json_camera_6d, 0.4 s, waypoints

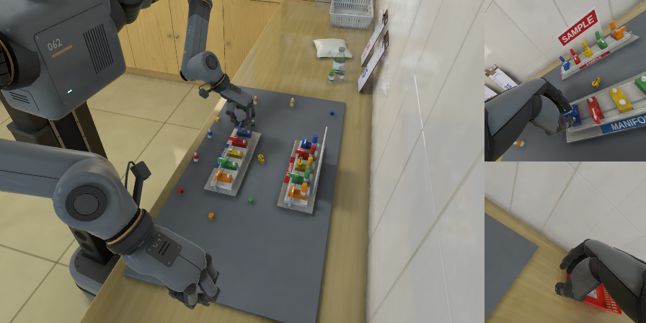R -83 195 527, 1 72 69, 93 25 -28, 28, tips 17 24 123, 25 68 125, 6 69 124, -13 40 67. L -6 -130 1106, 1 73 68, -100 -2 3, 8, tips 17 -34 123, 25 -58 125, 6 -59 124, -13 -42 57. Base. Camera 755, 0 -72 -69
{"right": {"position": [-0.083, 0.195, 0.527], "rotation": [0.373, -0.644, 0.668, 0.928, 0.251, -0.275], "gripper": 0.028, "thumb": [0.017, 0.024, 0.123], "index": [0.025, 0.068, 0.125], "middle": [0.006, 0.069, 0.124], "ring": [-0.013, 0.040, 0.067]}, "left": {"position": [-0.006, -0.130, 1.106], "rotation": [-0.033, 0.684, -0.729, -0.999, -0.017, 0.030], "gripper": 0.008, "thumb": [0.017, -0.034, 0.123], "index": [0.025, -0.058, 0.125], "middle": [0.006, -0.059, 0.124], "ring": [-0.013, -0.042, 0.057]}, "base": [0.000, 0.000, 0.000]}

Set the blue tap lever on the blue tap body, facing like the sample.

{"right": {"position": [-0.083, 0.195, 0.527], "rotation": [0.373, -0.644, 0.668, 0.928, 0.251, -0.276], "gripper": 0.028, "thumb": [0.017, 0.024, 0.123], "index": [0.025, 0.068, 0.125], "middle": [0.006, 0.069, 0.124], "ring": [-0.013, 0.040, 0.066]}, "left": {"position": [-0.006, -0.123, 1.113], "rotation": [-0.035, 0.673, -0.739, -0.999, -0.018, 0.031], "gripper": 0.000, "thumb": [0.018, -0.043, 0.121], "index": [0.025, -0.052, 0.123], "middle": [0.006, -0.054, 0.122], "ring": [-0.013, -0.041, 0.057]}, "base": [0.000, 0.000, 0.000]}
